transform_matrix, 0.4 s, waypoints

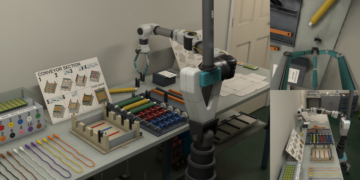R 761 -285 90, 0 0 -100, 97 -25 0, 26, tips 0 -22 199, 18 13 200, -13 7 197. Base. Camera -1076 1432 1033, 69 -61 -39, -67 -75 1
matrix: 0.253 0.967 0.000 0.761 0.967 -0.253 -0.001 -0.285 -0.001 0.000 -1.000 0.090; gripper: 0.026; thumb: 0.000 -0.022 0.199; index: 0.018 0.013 0.200; middle: -0.013 0.007 0.197
base: 0.000 0.000 0.000

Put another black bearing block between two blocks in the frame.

matrix: 0.253 0.967 0.000 0.730 0.967 -0.253 -0.001 -0.245 -0.001 0.000 -1.000 0.180; gripper: 0.011; thumb: 0.000 -0.016 0.197; index: 0.013 0.003 0.198; middle: -0.012 0.007 0.198
base: 0.000 0.001 0.000
